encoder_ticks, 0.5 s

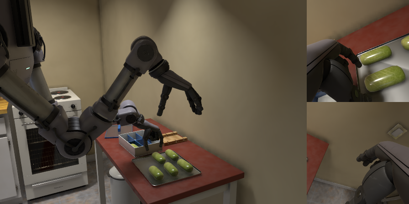R joints 30 -15 114 164 107 172, 549 -84 337, 0 -1 -100, 100 1 0, 96, tips 15 -12 123, 26 105 124, 5 106 125, -16 106 122, -40 102 103. L joints 7 -1 92 -10 -62 30, 533 285 66, 6 -14 -99, -91 -42 0, 37, tips 15 -10 125, 24 -82 126, 5 -43 74, -11 -40 66, -27 -38 60. Torso joints 676. Base. Camera 336 -833 553, 17 96 -23, 98 -18 -2
2392,1874,3351,3912,3261,4010,96,15,-12,123,26,105,124,5,106,125,-16,106,122,-40,102,103,2127,2040,3091,1932,1342,2385,37,15,-10,125,24,-82,126,5,-43,74,-11,-40,66,-27,-38,60,676,0,0,2048

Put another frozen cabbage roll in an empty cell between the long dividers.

2392,1875,3351,3912,3261,4010,96,15,-12,123,26,105,124,5,106,125,-16,106,122,-40,102,103,2127,2045,3067,1959,1376,2395,36,15,-11,124,24,-81,126,5,-43,74,-11,-40,66,-27,-38,60,676,0,0,2048
